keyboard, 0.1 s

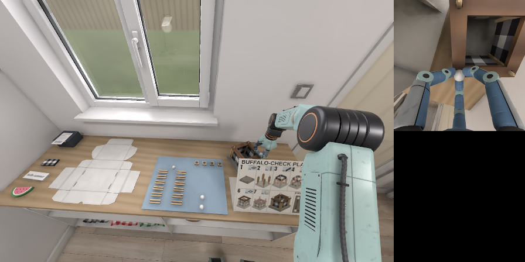R 388 645 482, 0 100 1, 14 -1 99, 16, tips 0 -17 146, 14 7 146, -14 8 146. Base. Camera 790, 0 69 73, 100 0 0

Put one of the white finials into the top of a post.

> x14 thumb 0 -6 2 index 7 4 4 middle -8 3 4
